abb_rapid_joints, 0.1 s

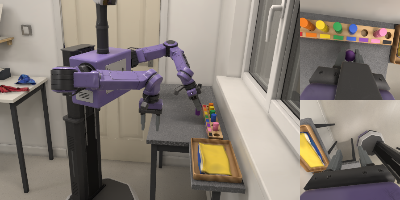R joints 125 60 60 117 -44 -100 -27, 445 -239 972, 0 0 -100, -94 -33 0, 50. L joints 109 58 63 119 43 83 -123, 523 242 906, 42 12 -90, 26 -97 -1, 29. Torso joints 714. Base. Camera 909 -1235 1515, -40 85 -36, 90 43 2
T_ROB_R: MoveAbsJ [124.8,59.8,59.8,117.0,-43.8,-99.9,-27.0], vmax, fine, tool0;
T_ROB_R: g_MoveTo 50.2;
T_ROB_L: MoveAbsJ [108.9,58.2,63.1,119.3,42.9,83.5,-122.8], vmax, fine, tool0;
T_ROB_L: g_MoveTo 29.0;
Set_torso [713.9];
Set_base [0.0,0.0,0.0];

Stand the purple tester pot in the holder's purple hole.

T_ROB_R: MoveAbsJ [124.8,59.8,59.8,116.9,-43.7,-100.0,-27.0], vmax, fine, tool0;
T_ROB_L: MoveAbsJ [104.3,46.4,66.5,102.9,48.2,79.1,-125.9], vmax, fine, tool0;
T_ROB_L: g_MoveTo 25.2;
Set_base [0.2,0.0,0.0];
